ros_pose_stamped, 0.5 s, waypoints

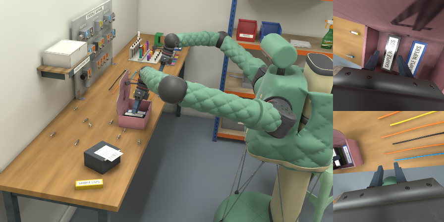R 697 -293 160, 27 17 -95, 0 -98 -17, 30. L 779 38 65, 22 35 -91, -4 -93 -36, 50. Base. Camera 460 1754 990, 8 -88 -46, -99 -12 6
right_pose: {position: {x: 0.6966, y: -0.2928, z: 0.1602}, orientation: {x: -0.987, y: 0.013, z: -0.134, w: 0.086}}
right_gripper: {position: 0.0303}
left_pose: {position: {x: 0.7793, y: 0.0384, z: 0.0654}, orientation: {x: -0.977, y: 0.038, z: -0.105, w: 0.181}}
left_gripper: {position: 0.0502}
base: {forward: 0.0000, left: 0.0000, turn_left: 0.000}

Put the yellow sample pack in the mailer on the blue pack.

right_pose: {position: {x: 0.6961, y: -0.2922, z: 0.1608}, orientation: {x: -0.987, y: 0.013, z: -0.134, w: 0.085}}
left_pose: {position: {x: 0.7647, y: 0.1145, z: 0.1156}, orientation: {x: -0.977, y: 0.043, z: -0.105, w: 0.178}}
